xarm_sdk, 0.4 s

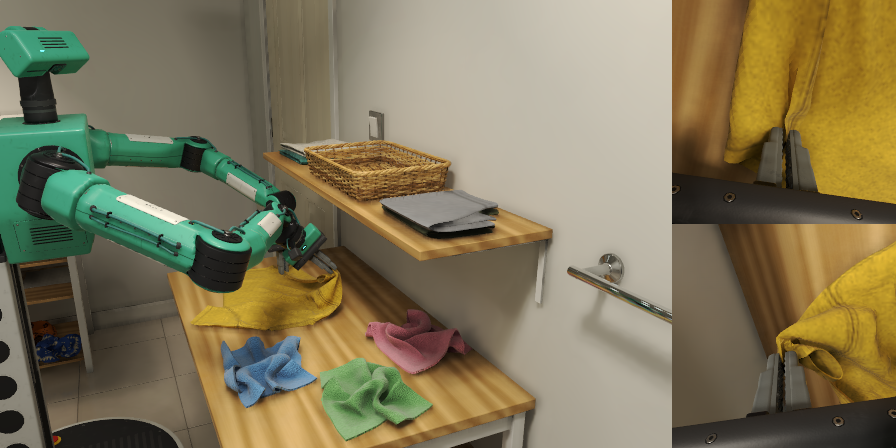R 691 -195 114, 71 -1 -70, -70 10 -71, 4. L 640 75 17, -1 0 -100, -98 -18 1, 5. Base. Camera 193 -1525 679, 35 89 -30, 93 -37 -2
right.set_servo_cartesian([691.5, -194.6, 113.9, -134.8, 3.8, -94.6])
right.set_gripper_position(31)
left.set_servo_cartesian([640.4, 75.2, 16.8, 179.7, 0.0, -79.8])
left.set_gripper_position(38)
base.move(0.0, 0.0, 0.0)

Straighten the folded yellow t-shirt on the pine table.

right.set_servo_cartesian([694.2, -195.4, 113.3, -134.8, 3.7, -94.6])
right.set_gripper_position(45)
left.set_servo_cartesian([644.0, 80.2, 30.3, 186.5, -0.8, -82.9])
left.set_gripper_position(52)
base.move(-0.1, 0.0, 0.0)
